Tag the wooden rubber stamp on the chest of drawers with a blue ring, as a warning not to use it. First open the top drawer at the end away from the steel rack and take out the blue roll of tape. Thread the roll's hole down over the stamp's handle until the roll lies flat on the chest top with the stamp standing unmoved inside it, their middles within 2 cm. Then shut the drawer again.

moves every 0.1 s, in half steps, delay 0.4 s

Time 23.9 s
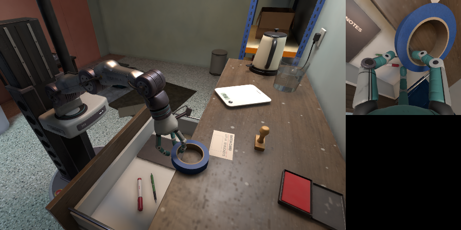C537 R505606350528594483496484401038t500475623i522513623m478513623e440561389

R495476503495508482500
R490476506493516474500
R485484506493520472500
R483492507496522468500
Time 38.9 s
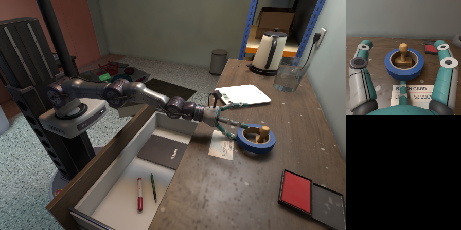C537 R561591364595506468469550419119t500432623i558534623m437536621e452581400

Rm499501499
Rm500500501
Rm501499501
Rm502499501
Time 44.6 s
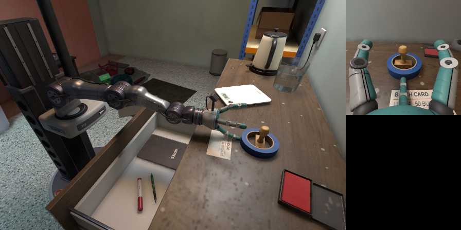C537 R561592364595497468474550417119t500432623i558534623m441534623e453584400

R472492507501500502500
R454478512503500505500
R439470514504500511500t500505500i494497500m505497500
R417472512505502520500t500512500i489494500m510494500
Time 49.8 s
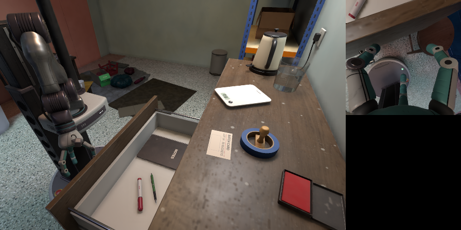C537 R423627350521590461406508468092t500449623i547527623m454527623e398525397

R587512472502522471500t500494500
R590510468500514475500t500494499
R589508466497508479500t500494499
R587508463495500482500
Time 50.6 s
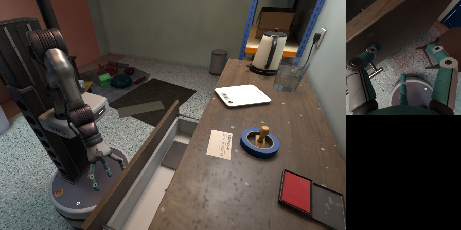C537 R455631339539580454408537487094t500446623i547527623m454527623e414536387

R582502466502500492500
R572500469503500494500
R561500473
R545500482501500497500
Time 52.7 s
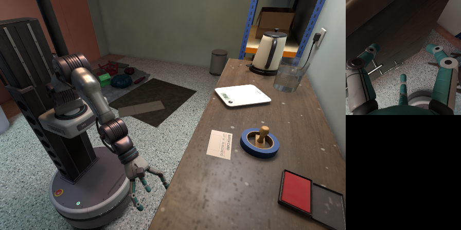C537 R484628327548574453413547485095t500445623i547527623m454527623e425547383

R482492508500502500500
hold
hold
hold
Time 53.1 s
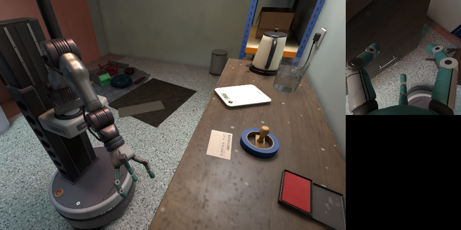C537 R474624332547574452413547487095t500445623i547527623m454527623e420540387

hold
hold
hold
hold
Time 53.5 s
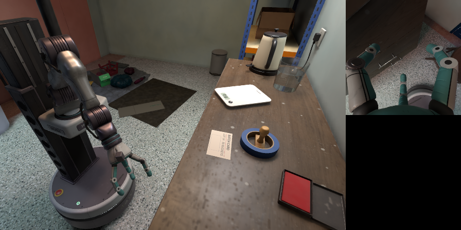C537 R473623333547574452413547487095t500445623i547527623m454527623e419539388

hold
hold
hold
hold
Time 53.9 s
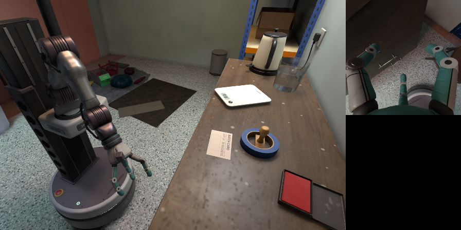C537 R473623333547574452413547487095t500445623i547527623m454527623e419539388

hold
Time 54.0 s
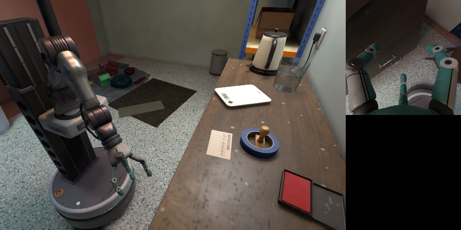C537 R473623333547574452413547487095t500445623i547527623m454527623e419539388

hold
hold
hold
hold
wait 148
done
